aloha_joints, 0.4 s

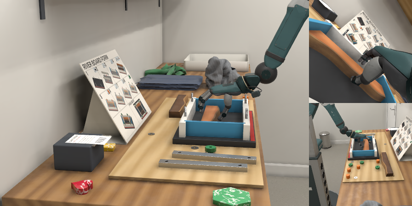R joints 92 21 134 -35 -3, 55 -523 64, -4 -38 -92, 1 -93 38, 54, tips 15 12 124, 21 81 125, 4 81 125. Torso joints 595. Base. Camera 1590 -407 462, -95 -20 -23, -20 98 -1
[1.607, 0.370, 2.341, -0.605, -0.049, 0.57, 0.015, 0.012, 0.124, 0.021, 0.081, 0.125, 0.004, 0.081, 0.125, 0.595, 0.000, 0.000, 0.000]

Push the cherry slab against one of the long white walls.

[1.608, 0.417, 2.412, -0.879, -0.048, 0.57, 0.016, 0.012, 0.124, 0.021, 0.082, 0.125, 0.004, 0.081, 0.126, 0.595, 0.000, 0.000, 0.000]
